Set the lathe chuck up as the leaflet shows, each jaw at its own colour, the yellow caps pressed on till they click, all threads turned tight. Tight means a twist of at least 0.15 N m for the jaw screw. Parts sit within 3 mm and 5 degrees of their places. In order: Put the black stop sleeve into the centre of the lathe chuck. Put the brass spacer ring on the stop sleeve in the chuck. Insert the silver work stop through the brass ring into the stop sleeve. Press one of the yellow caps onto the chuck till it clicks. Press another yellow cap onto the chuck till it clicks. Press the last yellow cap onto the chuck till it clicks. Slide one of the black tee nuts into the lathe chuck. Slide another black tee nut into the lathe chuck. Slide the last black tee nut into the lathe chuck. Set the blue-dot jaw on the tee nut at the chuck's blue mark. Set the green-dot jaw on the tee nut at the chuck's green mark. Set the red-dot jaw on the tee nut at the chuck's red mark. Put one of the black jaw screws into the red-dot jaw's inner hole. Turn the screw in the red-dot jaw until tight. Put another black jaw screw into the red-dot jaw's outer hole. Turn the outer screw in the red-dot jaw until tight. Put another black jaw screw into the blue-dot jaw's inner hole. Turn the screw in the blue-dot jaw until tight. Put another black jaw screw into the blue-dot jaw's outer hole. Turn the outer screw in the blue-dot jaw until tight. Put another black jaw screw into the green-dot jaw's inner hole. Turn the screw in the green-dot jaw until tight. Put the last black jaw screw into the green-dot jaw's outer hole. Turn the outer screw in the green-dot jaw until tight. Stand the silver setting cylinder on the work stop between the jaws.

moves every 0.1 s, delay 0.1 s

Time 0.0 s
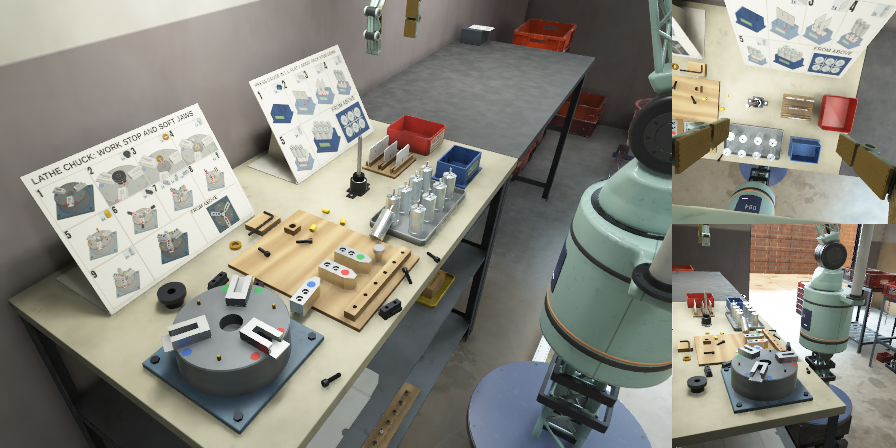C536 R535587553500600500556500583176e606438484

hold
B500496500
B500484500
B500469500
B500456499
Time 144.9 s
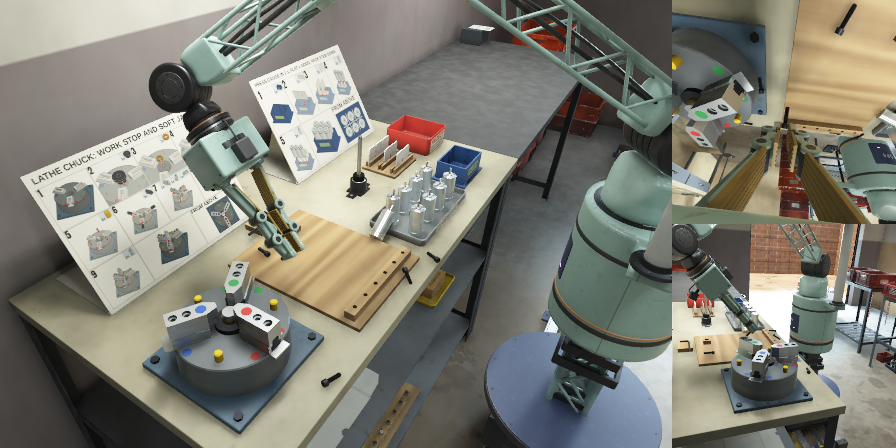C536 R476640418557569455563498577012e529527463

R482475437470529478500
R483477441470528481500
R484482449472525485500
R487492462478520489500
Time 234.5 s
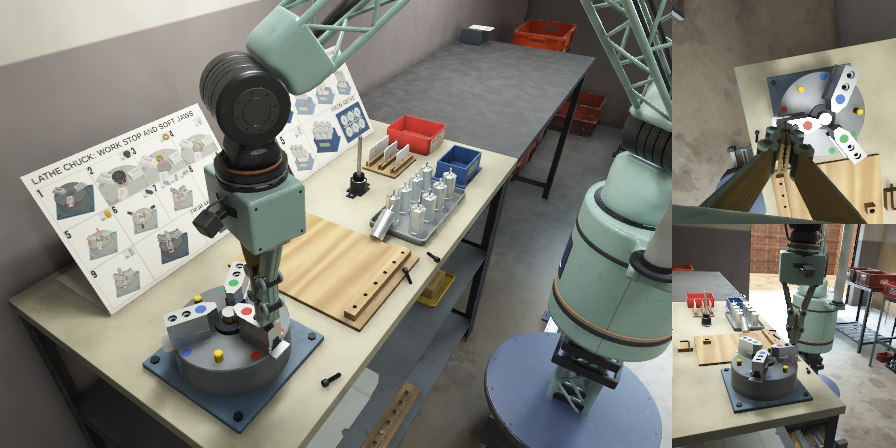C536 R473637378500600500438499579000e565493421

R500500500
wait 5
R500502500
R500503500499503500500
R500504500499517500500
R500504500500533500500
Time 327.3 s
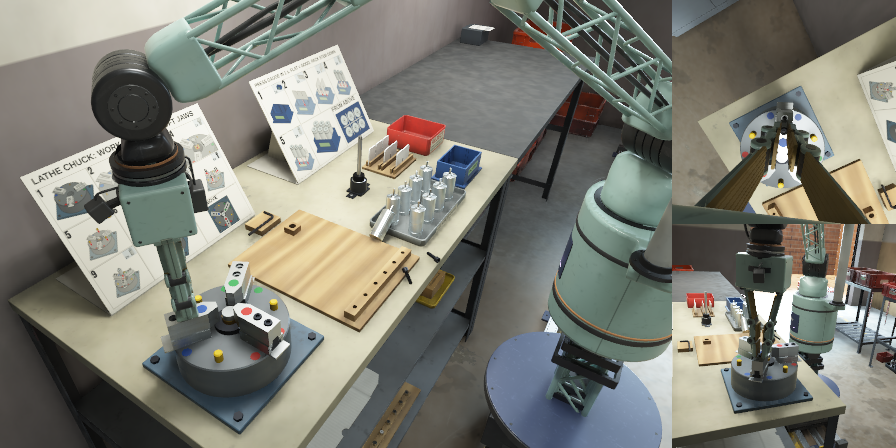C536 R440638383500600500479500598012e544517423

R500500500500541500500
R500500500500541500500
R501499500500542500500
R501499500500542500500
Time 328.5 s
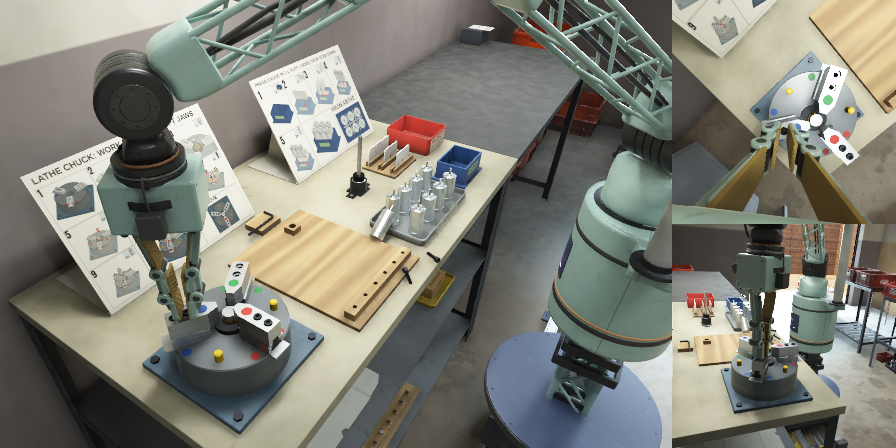C536 R440639383500600500600500501012e545516423

R501499500501542500500
R501499500500542500500
R500499500500542500500
R500499500500539500500
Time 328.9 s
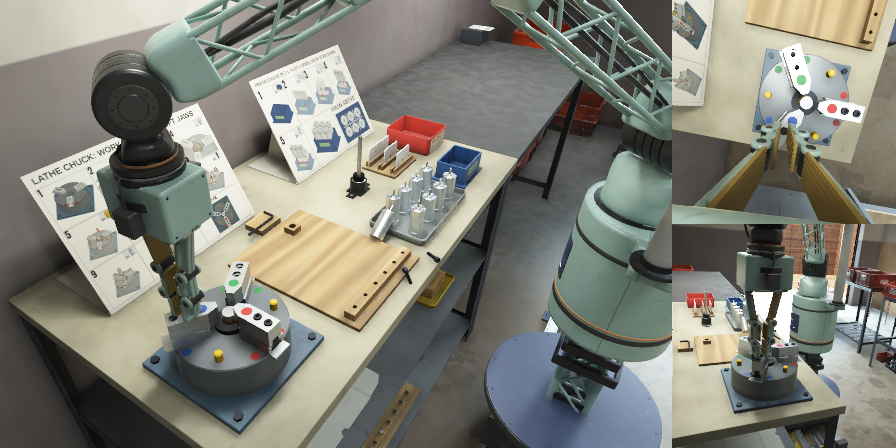C536 R440639383500600500582500443012e545516423

R500499500500524500500
R500499500500509500500
hold
hold
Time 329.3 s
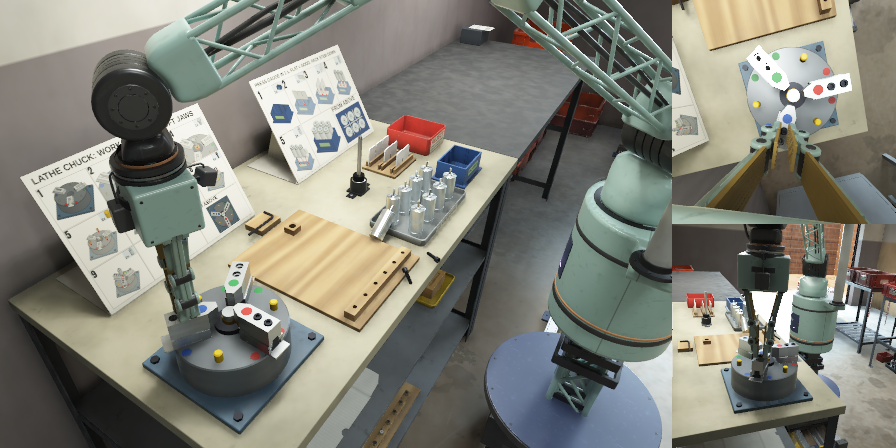C536 R440639383500600500555500417012e544517423

R500499500500500500510
R500499500500500500506
hold
hold
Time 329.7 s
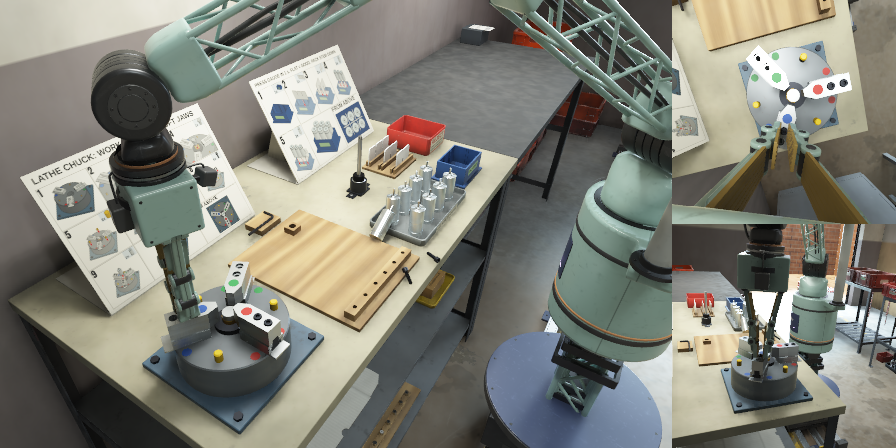C536 R440638383500600500555500417018e544517423

hold
hold
R500500500500497500500
R500500500500483500500
R500500500500467500500
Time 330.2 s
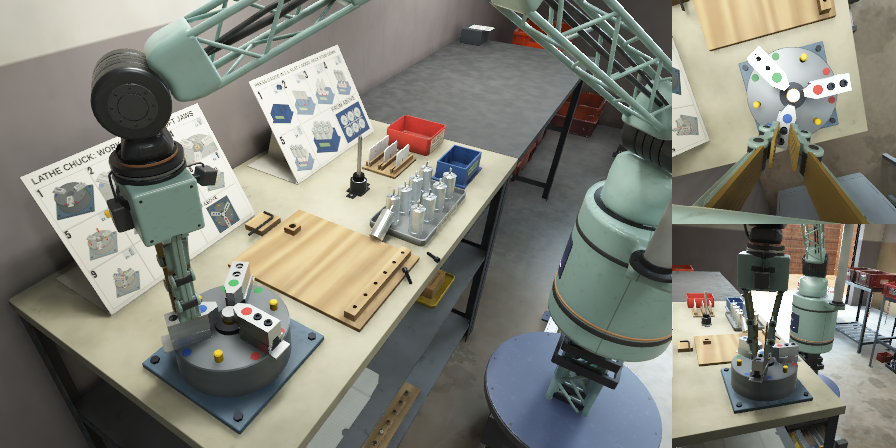C536 R440638383500600500559500419018e544517423

R500500500500459500500
R500500500500458500500
R500500500500458500500
R500500500500457500500
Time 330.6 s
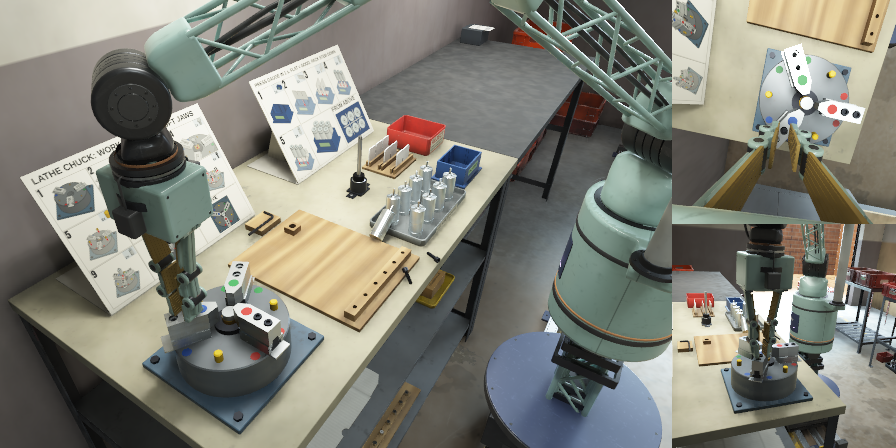C536 R440638383500600500594500465018e545516423

R500500500500458500500
R500500500500458500500
R500500500500458500500
R500500500500458500500
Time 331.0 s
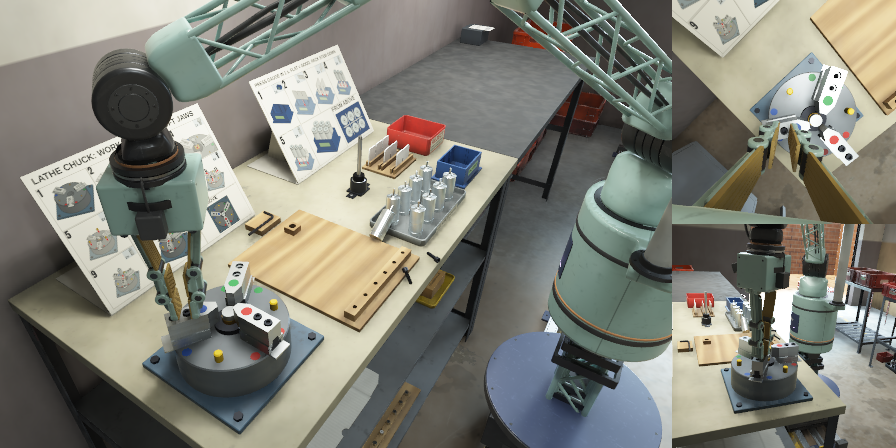C536 R440638383500600500597500526018e545516423

R500499500500458499500
R500499500500458499500
R500500500500458500500
R500501500500458500500
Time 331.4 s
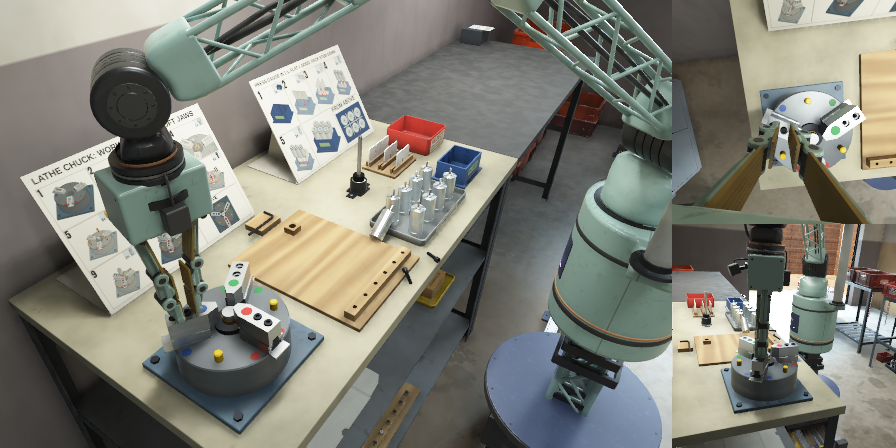C536 R440638383501600500564499577018e545517423

R500500500500458500500
R500500500500458500500
R501499500500458500500
R500500500500458500500
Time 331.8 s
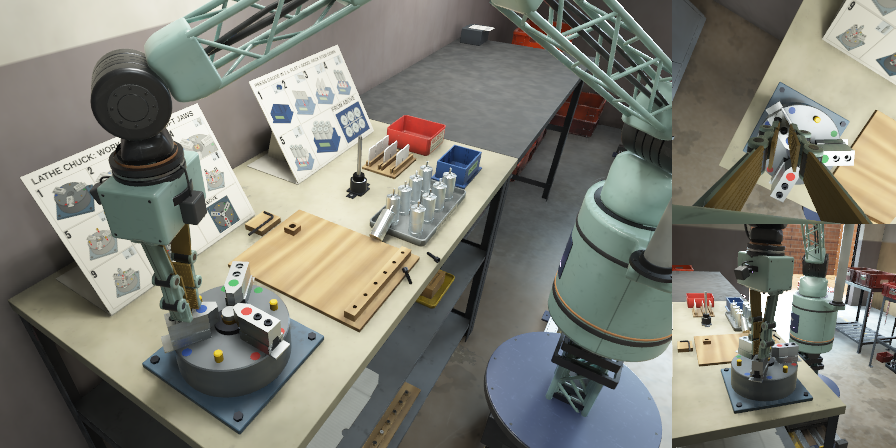C536 R440638383500600500507500600018e545516423

R500501500500458499500
R500500500500459499500
R500500500500459500500
R500500500499458500500
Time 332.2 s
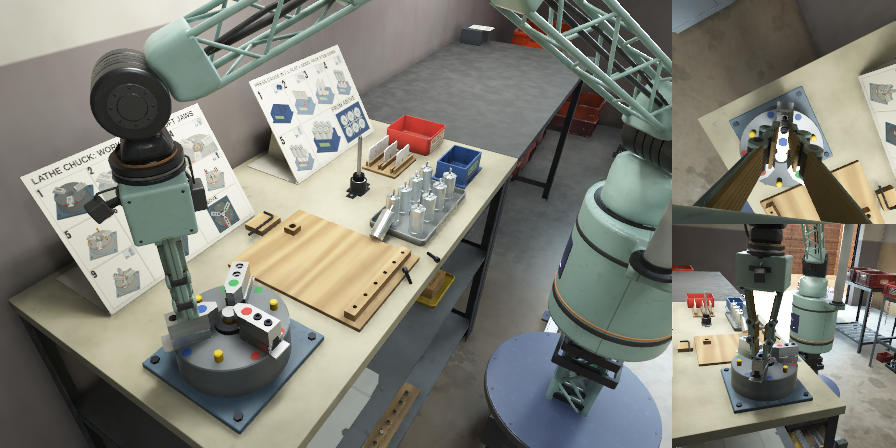C536 R440638383501600501449500586018e544517423

R500500500499458500500
R500500500500458500500
R500500500500458500500
R500500500500458500500
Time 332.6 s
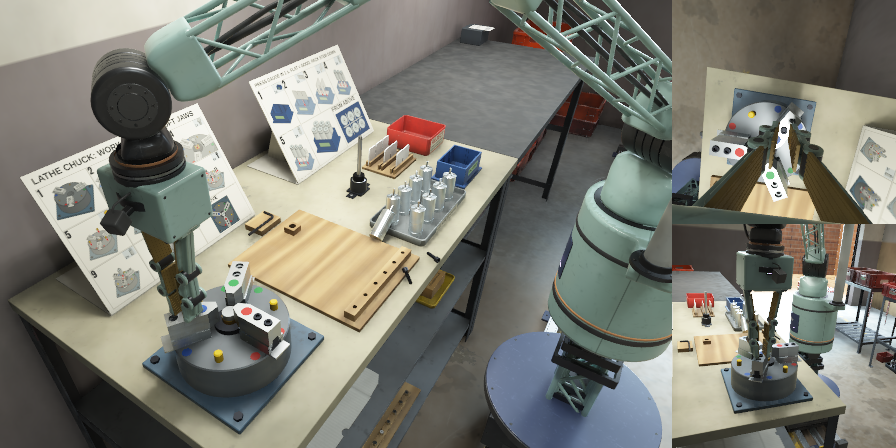C536 R440638383500600500408500540018e545516423

R500501501500458500500
R500499500500458500500
R500500500500458500500
R500500500500458500500
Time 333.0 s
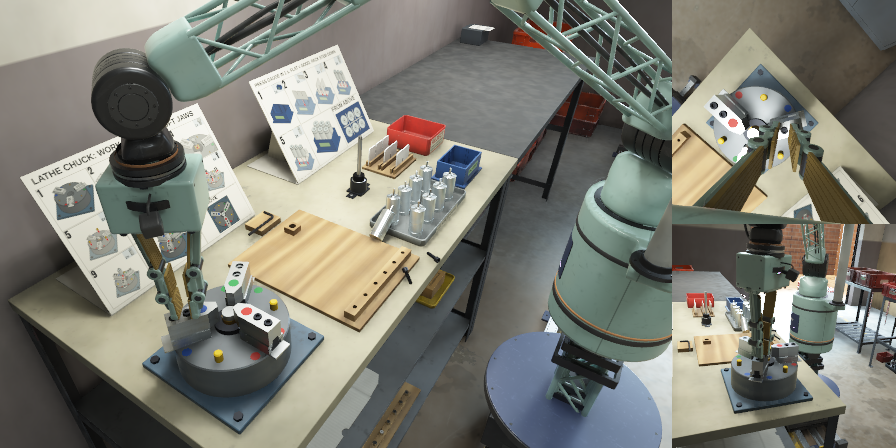C536 R440638383500600500402500479018e544517423

R500500500500458500500
R500500500500458500500
R500500500500459500500
R500500500500459500500
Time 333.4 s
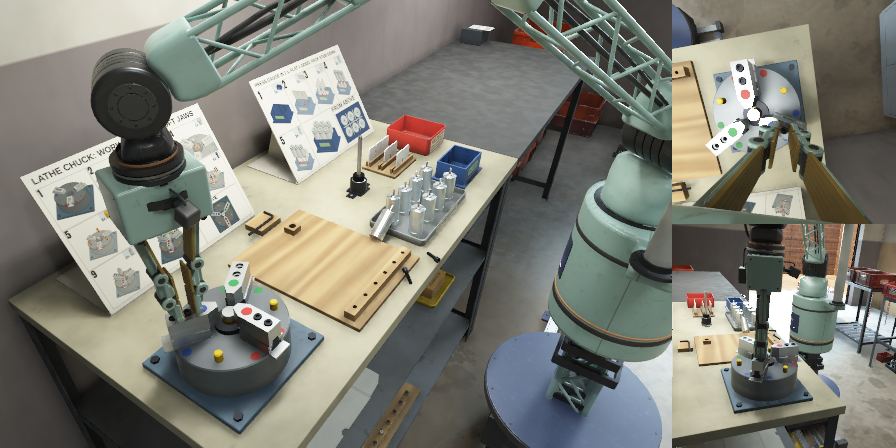C536 R440638383500600501432501426018e545516423

R500500500499458500500
R500500500499458500500
R500500500500458500500
R500500500500463500500
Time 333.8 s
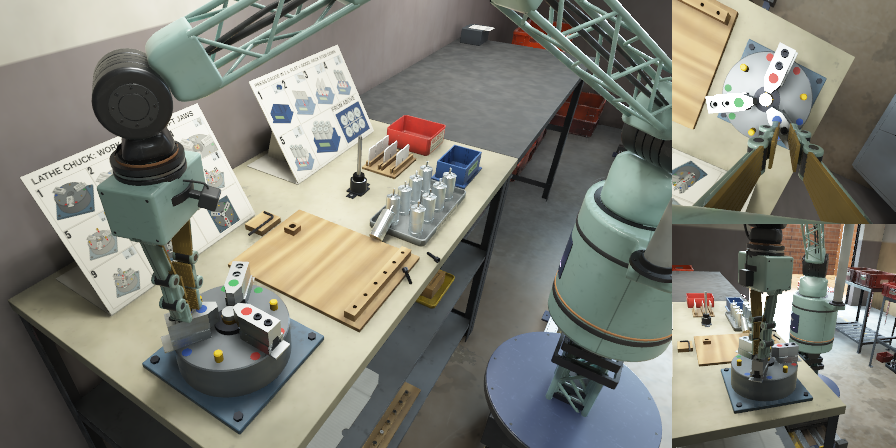C536 R440638383500600500487500401018e545516423

R500501500500479500500
R500502500500493500500
hold
hold
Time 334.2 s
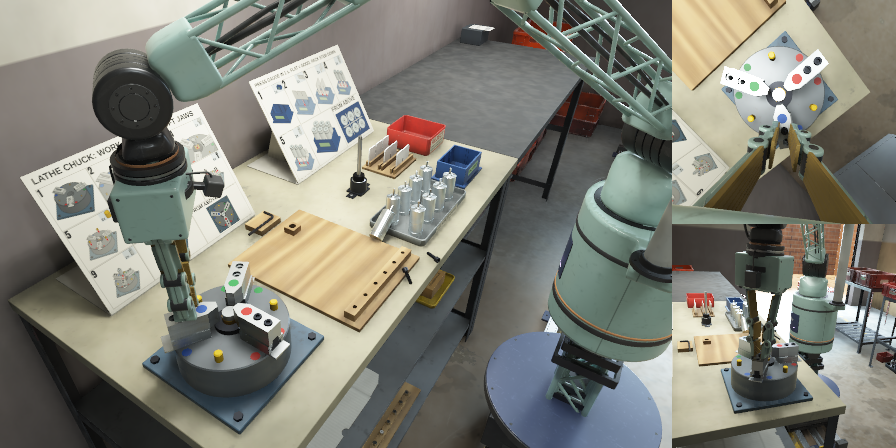C536 R440639383500600500514500401018e545516423

R500500500500501500491
R500500500500500500482
R500500500500500500500
hold
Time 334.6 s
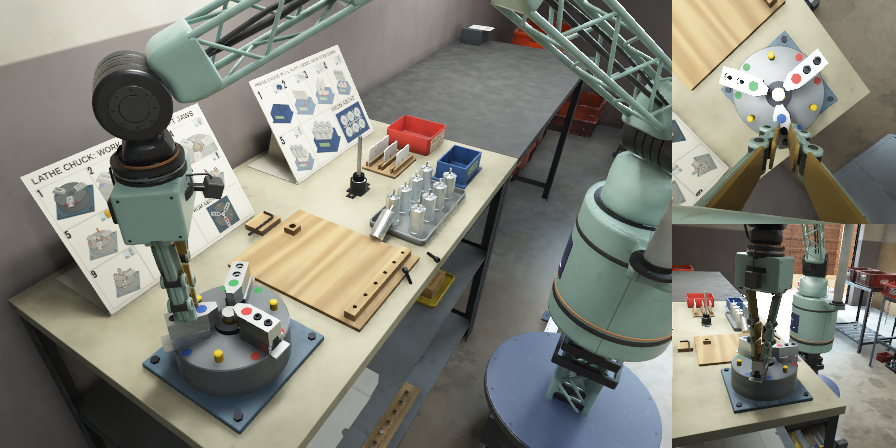C536 R440639383500600500514500401011e545516423

R500500500500501500500
R500500500500512500500
R500500500500529500500
R500500500500540500500
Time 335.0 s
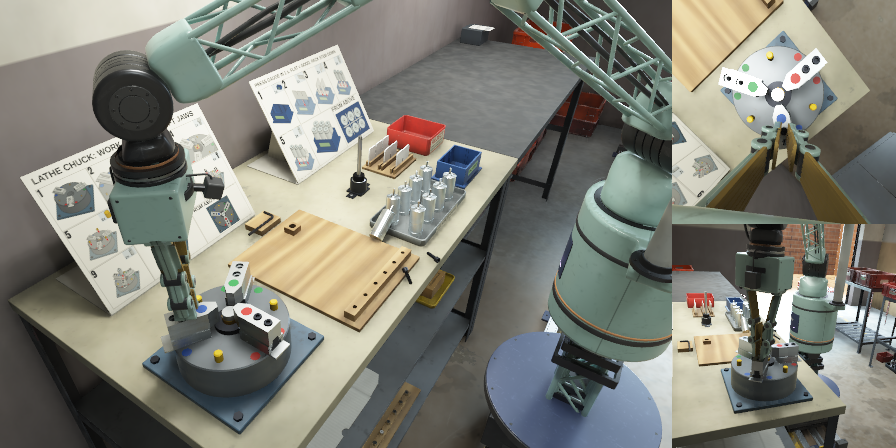C536 R440639383500600500502500400010e545516423

R500500500500542500500
R500499500500541500500
R500499501500542500500
R500500501500542500500
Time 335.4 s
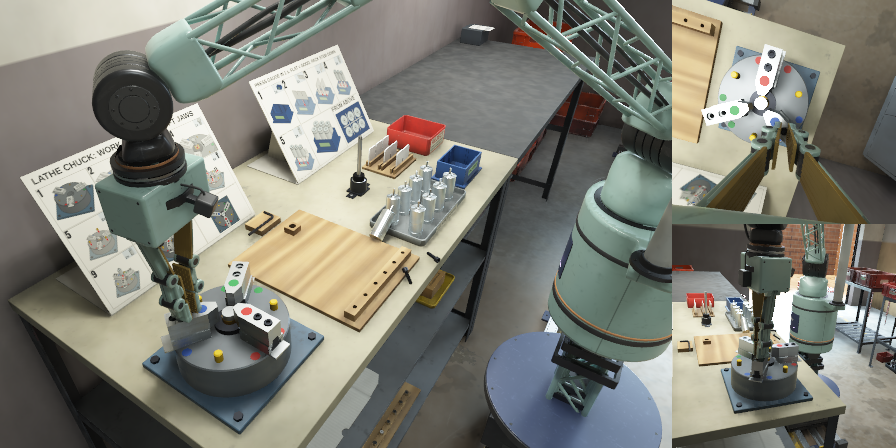C536 R440639383500600500444500417010e545516423

R500500500500542500500
R500500500501542500500
R500499500501542500500
R500499500500541500500
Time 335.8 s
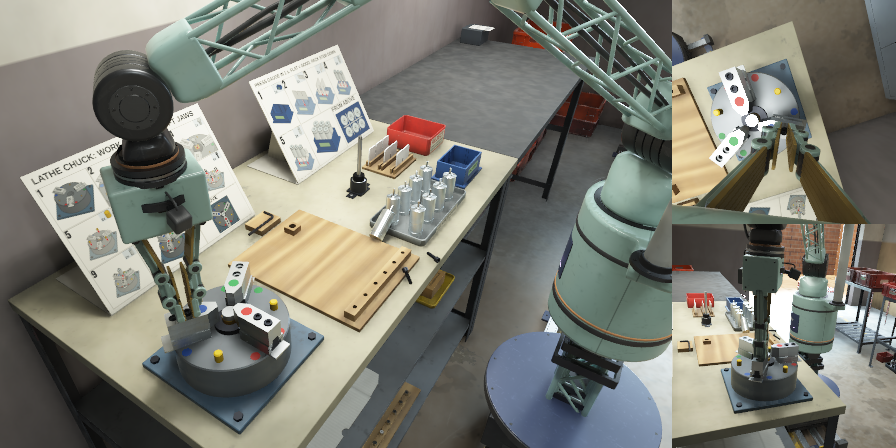C536 R440639383500600500406500465010e544517422

R500499500500542500500
R500500500500542500500
R500500500500542500500
R500500500500542500500
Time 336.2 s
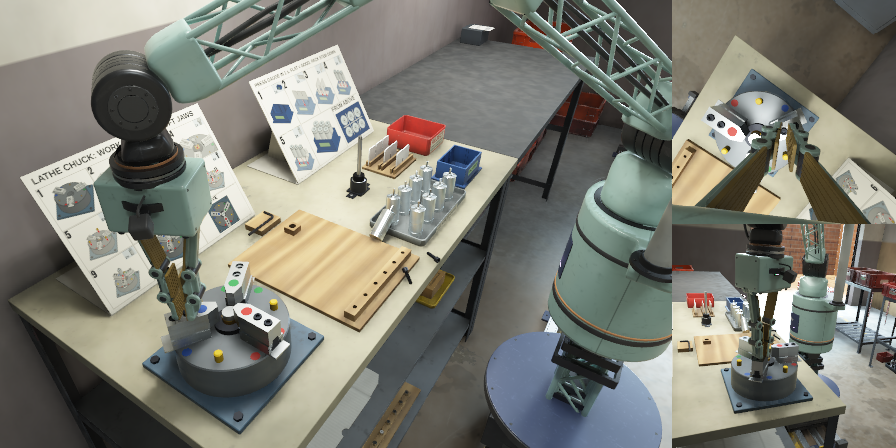C536 R440639383500600500403500526010e544517423

R500499500500542500500
R500499500500542500500
R500499500500542500500
R500500500500542500500
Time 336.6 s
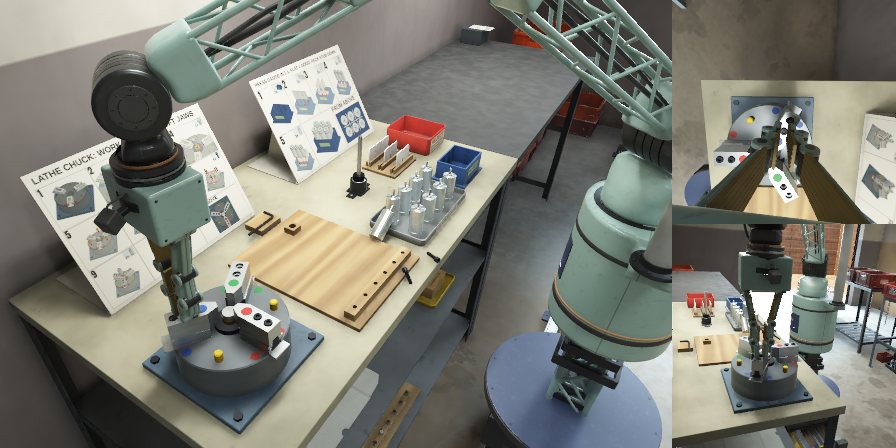C536 R440639383500600500436500577010e544517423

R500499500500542500500
R501499500500542500500
R501499500500542500500
R500499500500542500500
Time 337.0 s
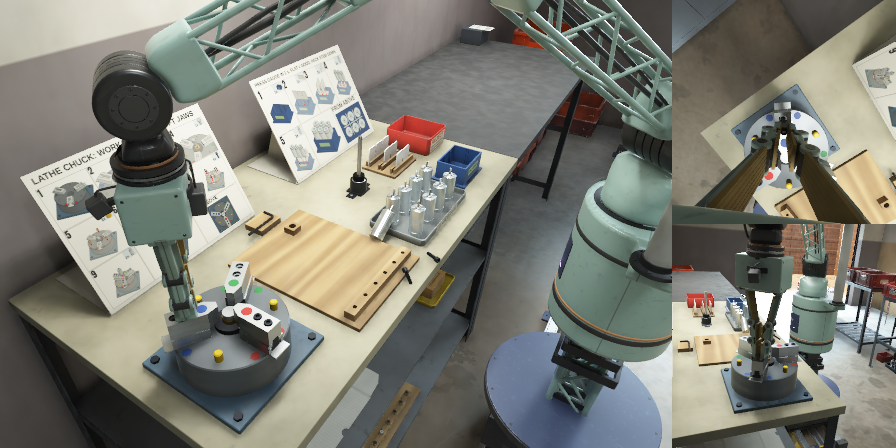C536 R440639383500600500492500600010e545516423

R500499500500542499500
R500499500500542499500
R501499500500542500500
R501499500501542500500
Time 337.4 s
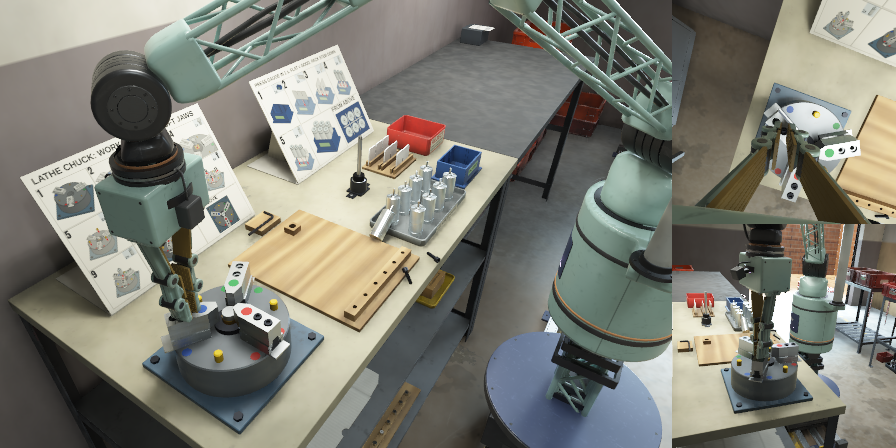C536 R440639383501600500552500586010e544517423

R501499500501542500500
R500499500500542500500
R500499500500542500500
R500499500500542500500
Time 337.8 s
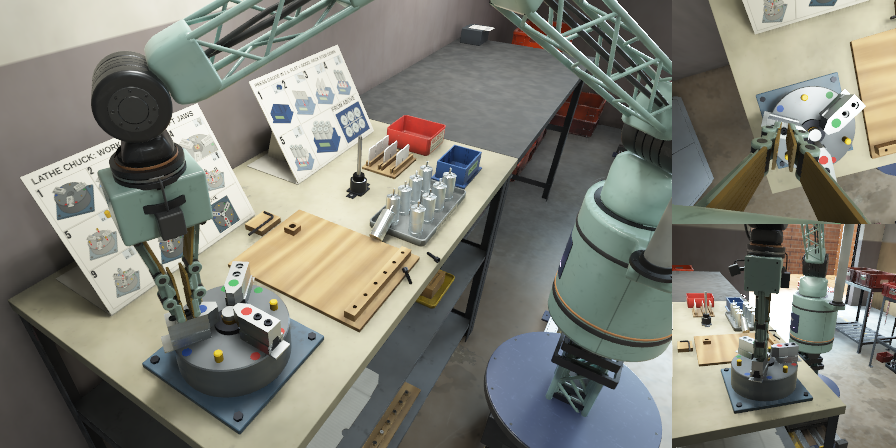C536 R440639383500600500592500540010e544517423

R500499500500542500500
R500499500500542500500
R500499500500542500500
R500499500500541500500
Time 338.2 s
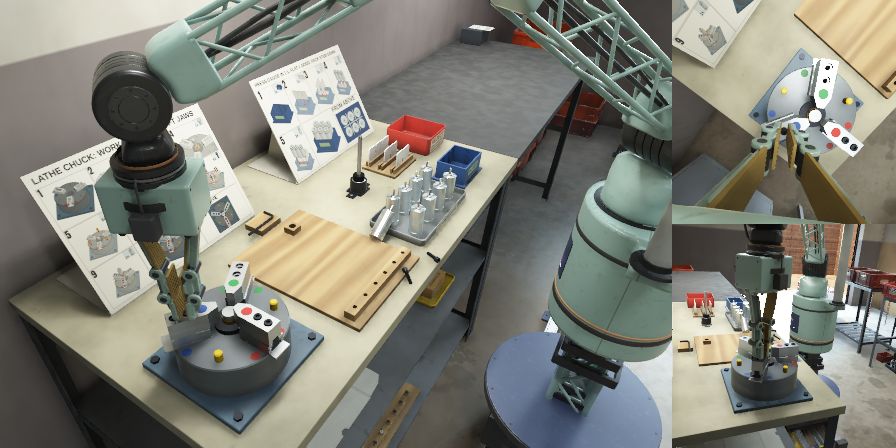C536 R440639383500600500598500479010e544517423

R500499500500542500500
R500499500500542500500
R500499500500540500500
R500499500500527500500
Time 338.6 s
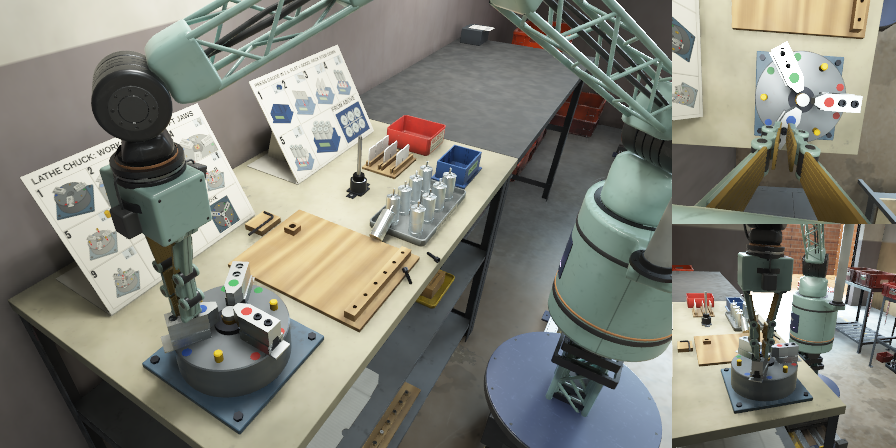C536 R440639383500600500569500427010e545516423

hold
hold
hold
R500499500500500500510
R500499500500500500507
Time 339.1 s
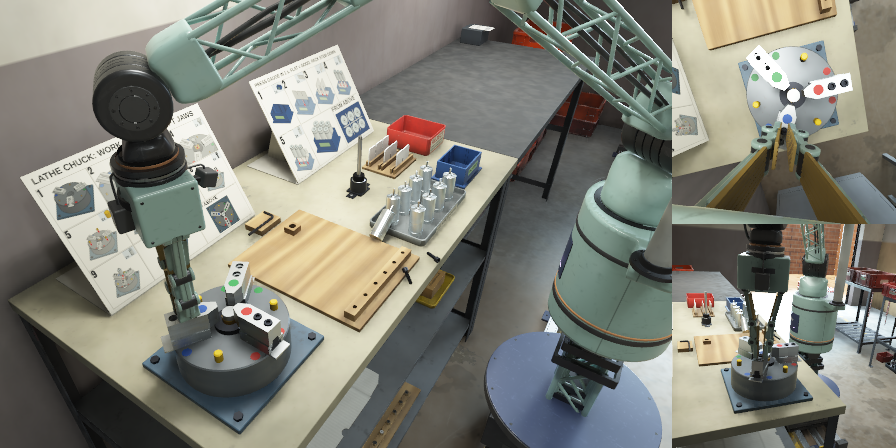C536 R440639383500600500556500417010e545516423

hold
hold
hold
hold
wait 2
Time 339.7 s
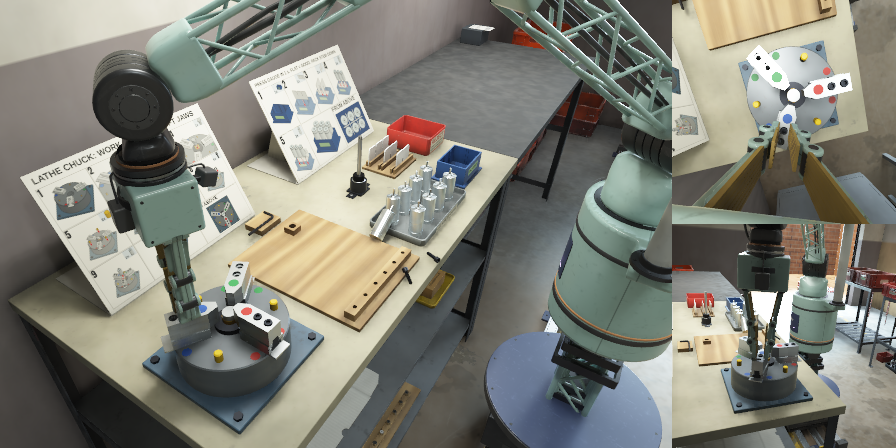C536 R440639383500600500556500417018e545516423

hold
R500499500
R500498500500492500500
R500498500500476500500
R500500500500463500500
R500501500500458500500
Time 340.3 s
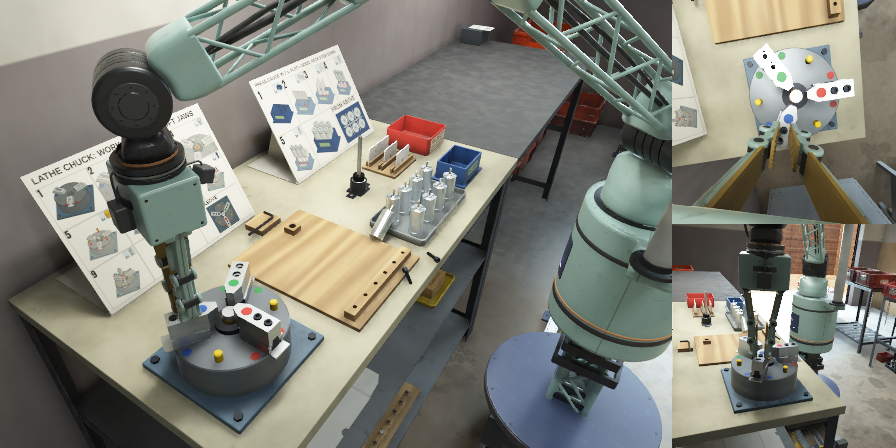C536 R440638383500600500573500431018e545516423

R501500500500458500500
R500500500500458500500
R500500500500458500500
R500500500500458500500
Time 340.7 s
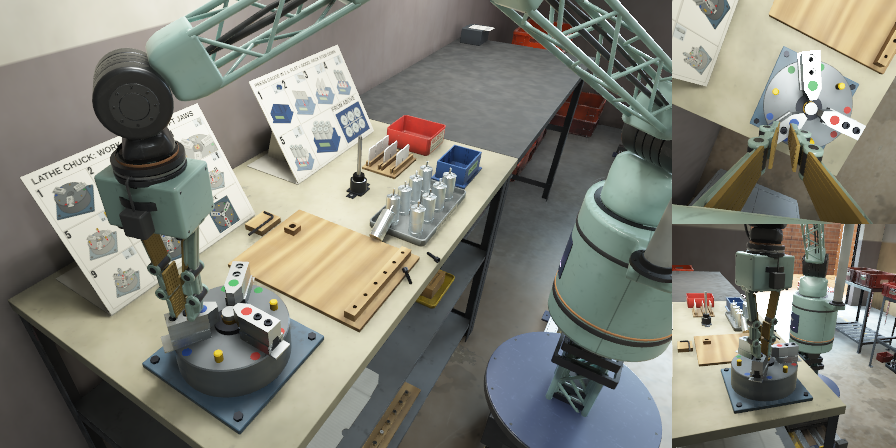C536 R440638383500600500599500486018e545516423

R500499500500458500500
R500499500500458500500
R500501500500458499500
R500501500500458500500
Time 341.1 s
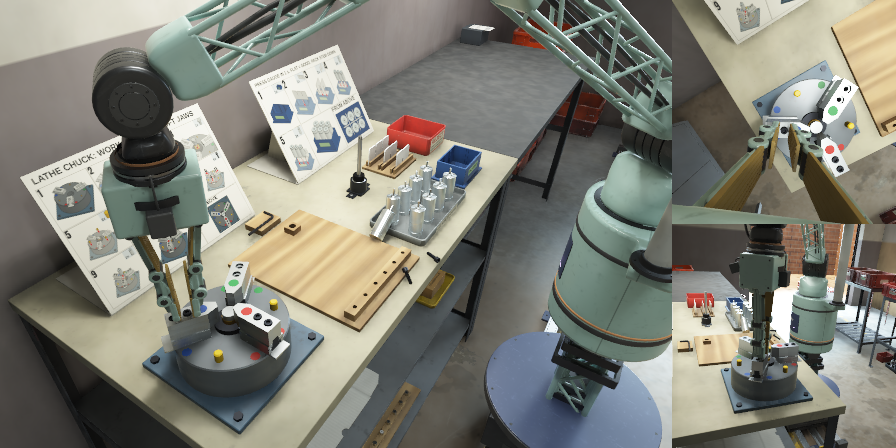C536 R440638383500600500589500546018e545516423

R500500500500458500500
R501499500500458500500
R500500500500458500500
R500501500500459500500
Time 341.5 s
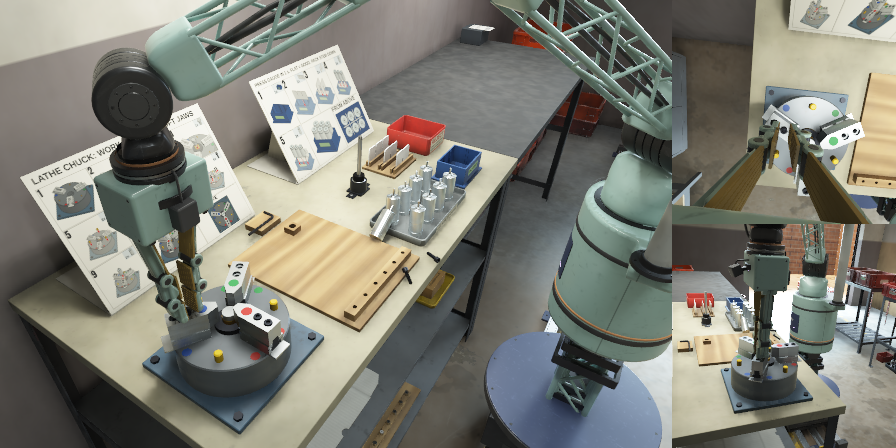C536 R440638383500600500545500589018e545516423

R500500500500458500500
R500500500500458500500
R500500500500458500500
R500500500500458500500
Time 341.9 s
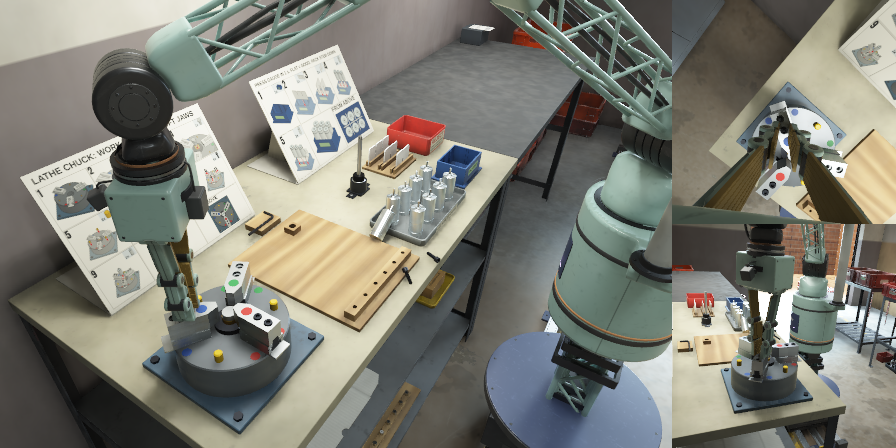C536 R440638383500600500486500599018e545516423

R500500500500458500500
R500500500500458500500
R500500500500458500500
R500500500500458500500
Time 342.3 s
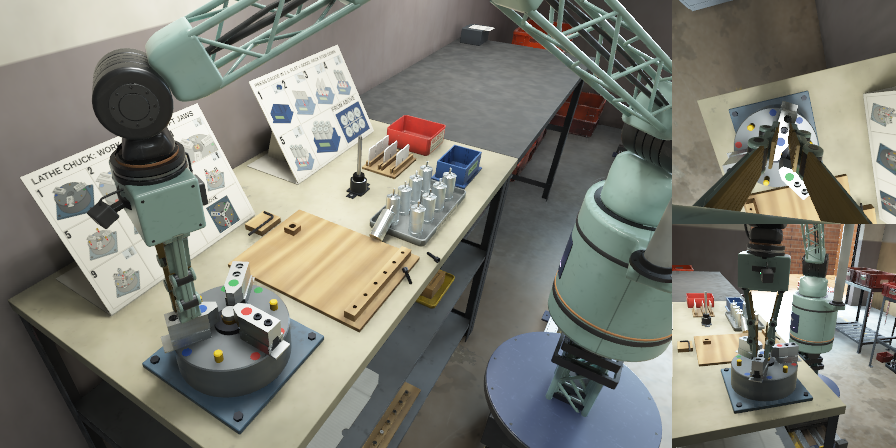C536 R440638383500600500431500572018e545516423

R500500500500458500500
R500500500500459500500
R500500500500459500500
R500500500500458500500
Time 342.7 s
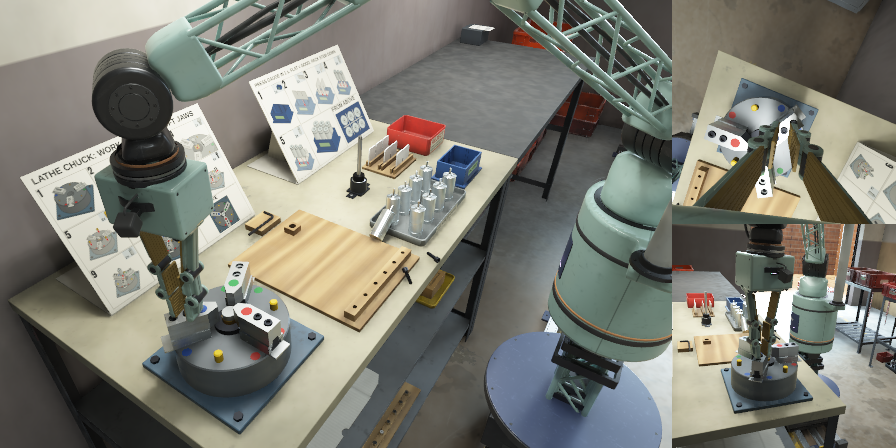C536 R440638383500600500404500527018e545516423

R500500500500458500500
R500500500500458500500
R500500500500458500500
R500500500500458500500
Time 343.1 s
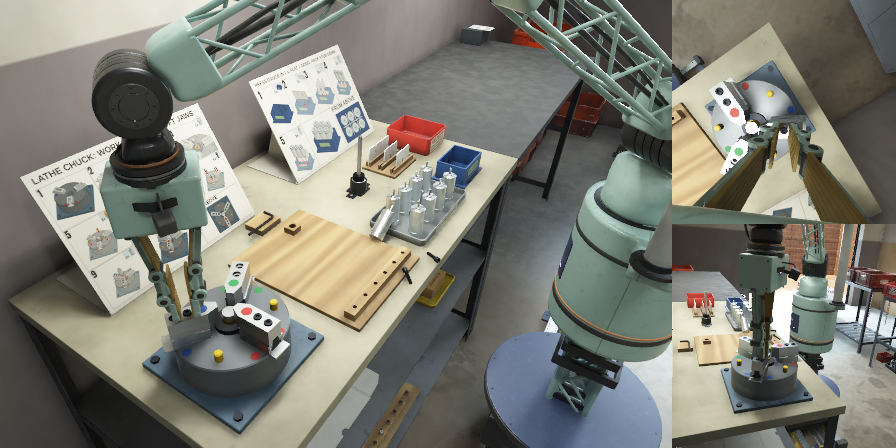C536 R440638383500600500406500466018e545516423

R500500500500458500500
R500500500500458500500
R500500500500458500500
R500500500500459500500
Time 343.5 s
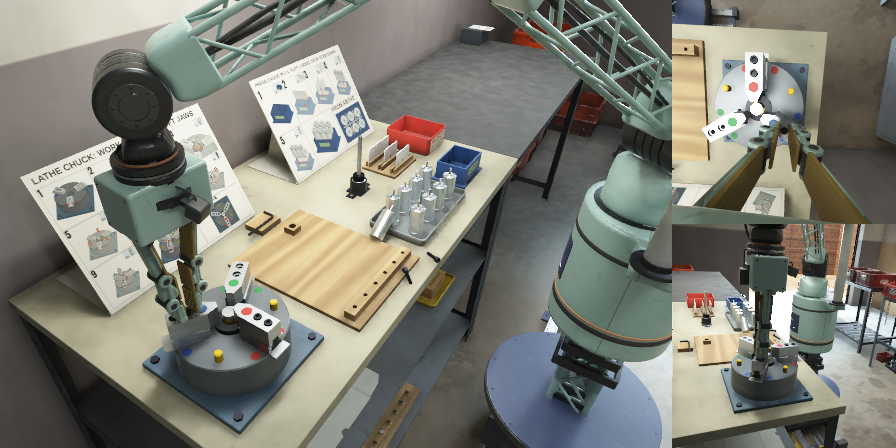C536 R440638383500600500450500414018e545516423

R500500500500458500500
R500500500500458500500
R500501500500469500500
R500502500500485500500
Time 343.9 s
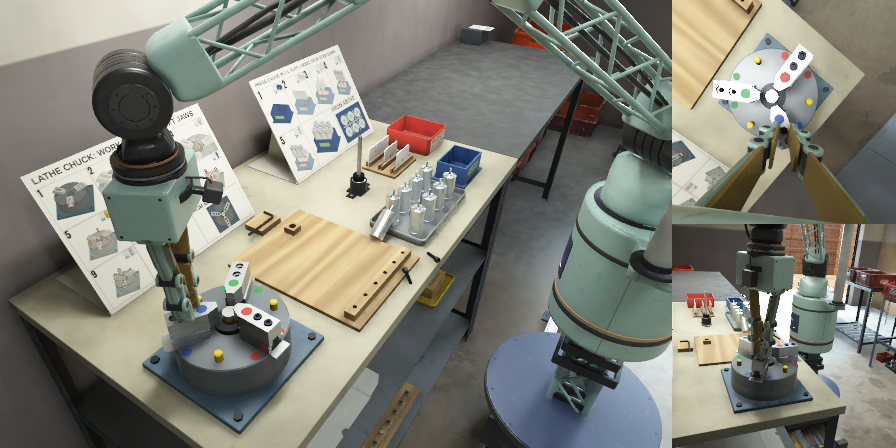C536 R440638383500600500507500400018e545516423

R500502500
hold
R500501500
R500501500500501500482
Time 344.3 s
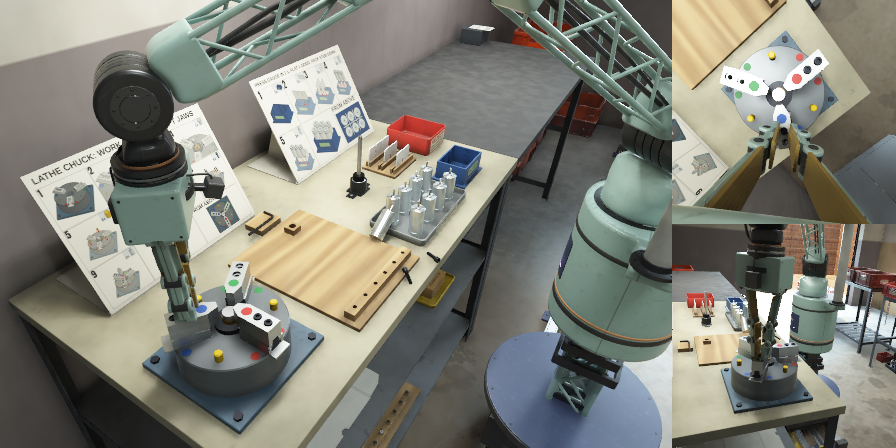C536 R440639383500600500514500401018e545516423

hold
hold
hold
hold
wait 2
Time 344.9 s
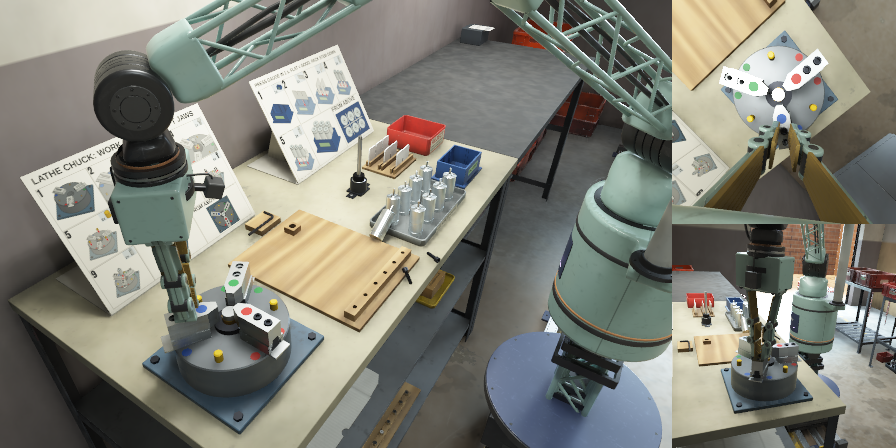C536 R440639383500600500514500401016e545516423

hold
hold
R500500500500510500500
R500500500500527500500
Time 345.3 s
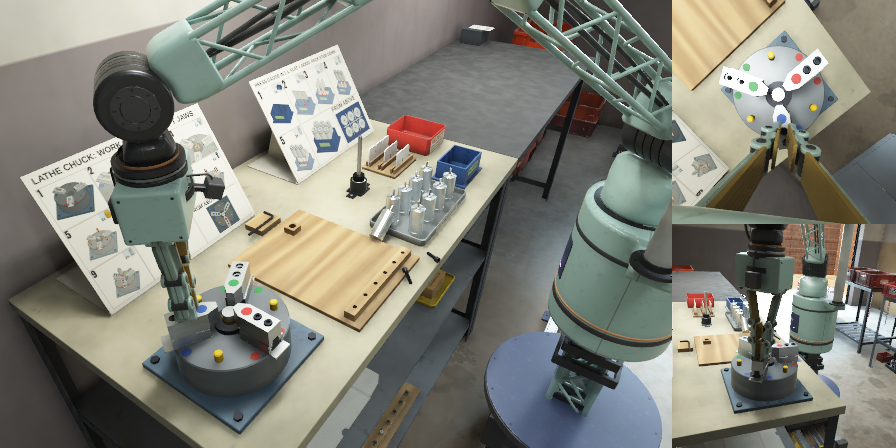C536 R440639383500600500512500401012e545516423

R500500500500539500500
R500500500500542500500
R500500500500542500500
R500500500500542500500
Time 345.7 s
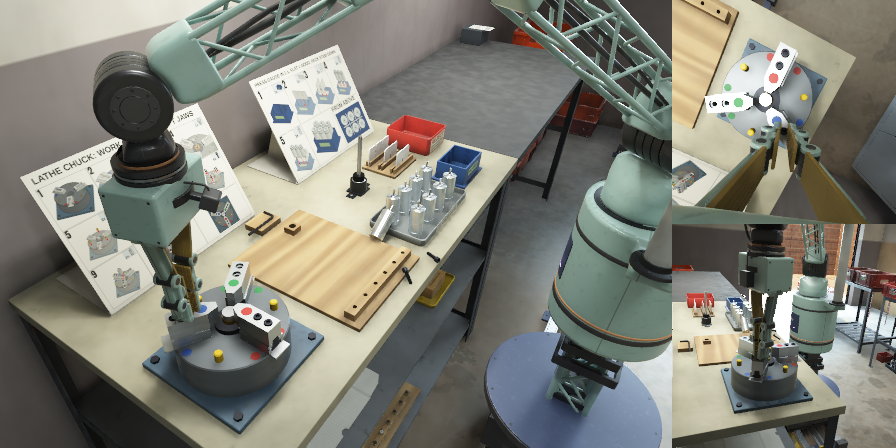C536 R440639383500600500459500409012e545516423

R500500500500542500500
R500500501500542500500
R500500501500542500500
R500500500500542500500
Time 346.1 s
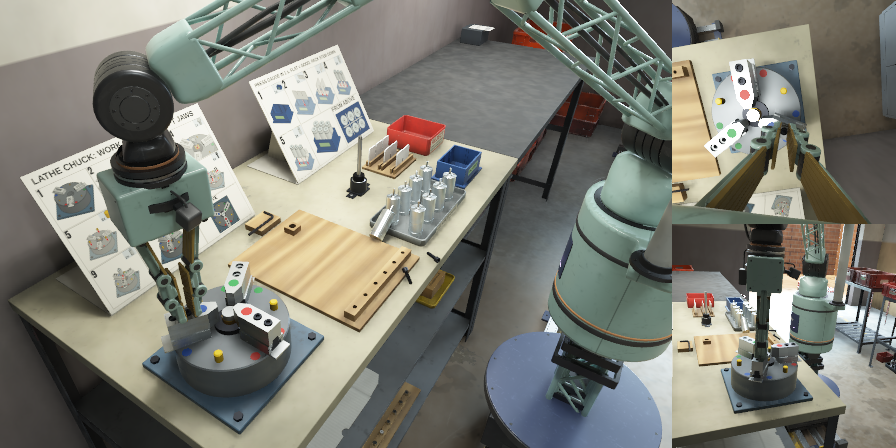C536 R440639383500600500418500443012e545516423

R500500500500541499500
R500500500500541499500
R500500500500542500500
R500500500501543500500
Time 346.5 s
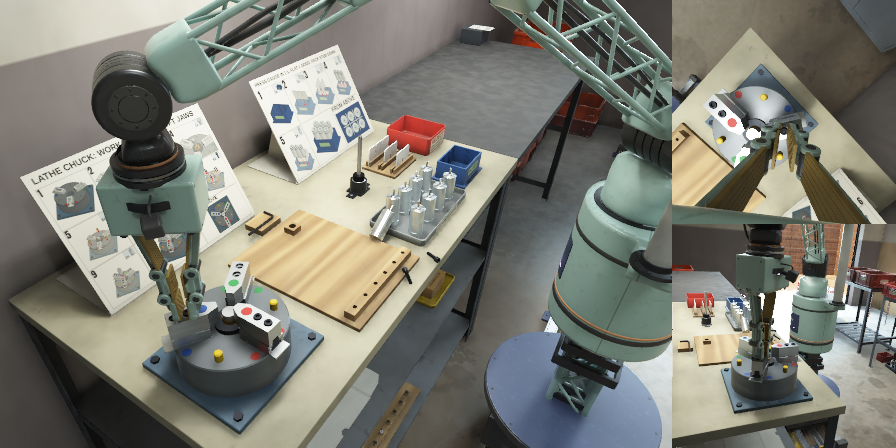C536 R440639383501600500400501509012e544517423

R500500500501542500500
R500500500500542500500
R501500500500542500500
R500500500500542500500
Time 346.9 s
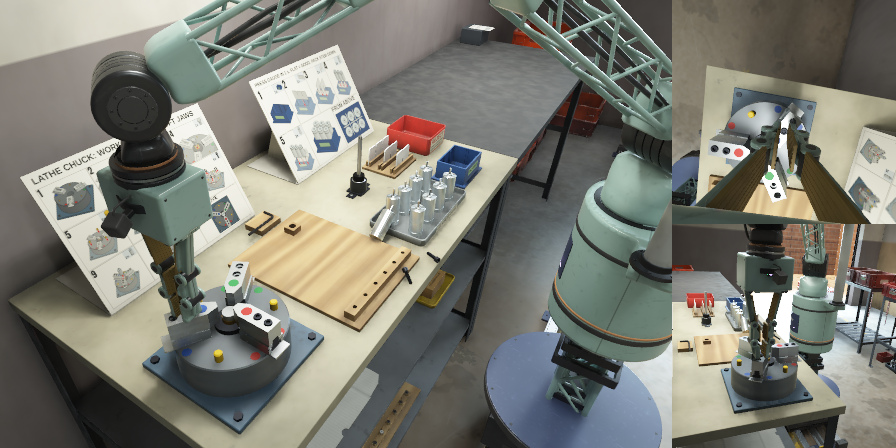C536 R440639383500600500424500565012e544517423

R500500500500542500500
R500500501500542500500
R500500501500542500500
R500500500500542500500
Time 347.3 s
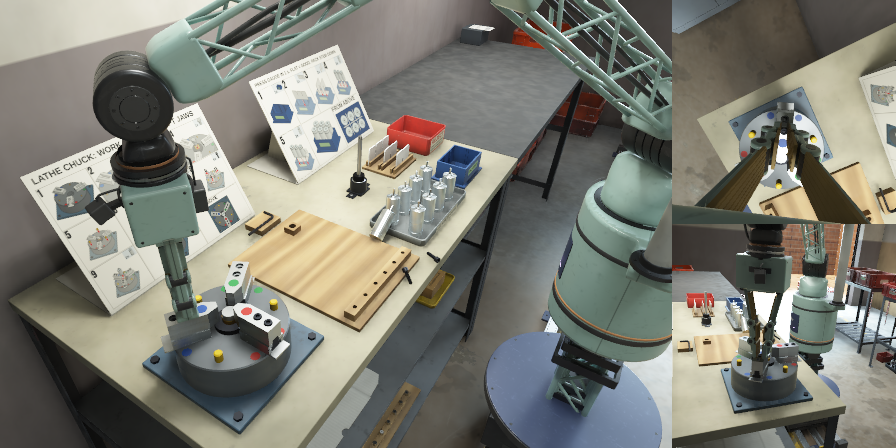C536 R440639383500600500476500597012e544516423

R501500500500542500500
R501500500500541500500
R500500500500542500500
R500500500500542500500
